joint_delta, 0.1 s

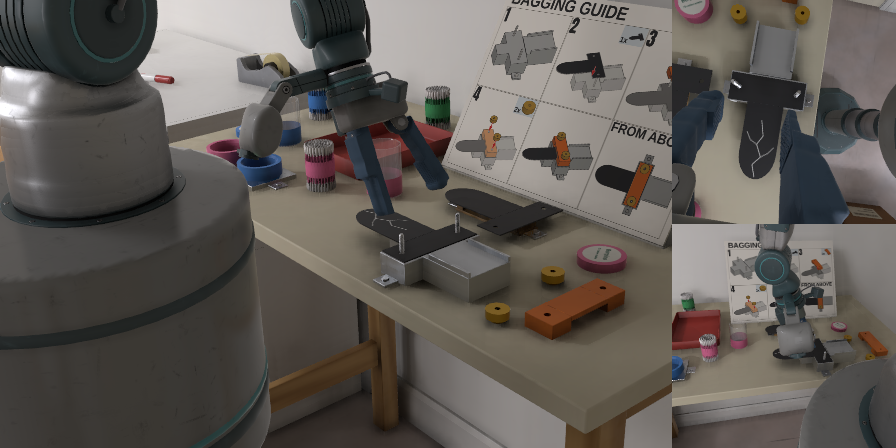R joints -10 40 131 -55 28 -11, 407 -31 78, -5 -40 -92, -96 27 -7, 70. Torso joints 255. Camera -359 -749 514, 63 67 -40, 71 -70 -6

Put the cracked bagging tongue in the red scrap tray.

R471530480500537460500
